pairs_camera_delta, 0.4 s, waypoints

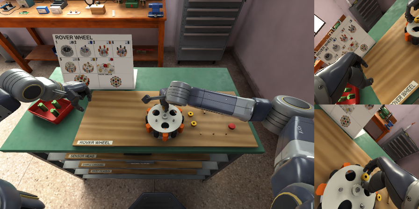R 35 9 681, 1 62 78, -16 -77 61, 27, tips 14 25 124, 24 69 126, 5 66 124, -10 43 56, -22 42 51. L -294 -4 591, 0 61 79, -27 76 -59, 23, tips 15 -20 125, 15 -73 126, 7 -44 74, -10 -40 66, -21 -39 60. Base. Head 0 52. Camera 638, 0 -61 -79

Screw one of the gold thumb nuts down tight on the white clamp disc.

R: position x=+0 y=+1 z=+0 rotation rx=-0.3 ry=-24.2 rz=-30.5 grip=+2 thumb thumb_x=+0 thumb_y=+0 thumb_z=+0 index index_x=+0 index_y=+1 index_z=+0 middle middle_x=+1 middle_y=+3 middle_z=+1 ring ring_x=+0 ring_y=-1 ring_z=+4 little little_x=+0 little_y=-2 little_z=+5 | L: position x=+0 y=+0 z=+0 grip=-1 thumb thumb_x=+0 thumb_y=+0 thumb_z=+0 index index_x=+0 index_y=+0 index_z=+0 middle middle_x=+0 middle_y=+1 middle_z=+0 ring ring_x=+0 ring_y=+0 ring_z=+0 little little_x=+1 little_y=+0 little_z=+0 | head pan=+0.1 tilt=+0.0
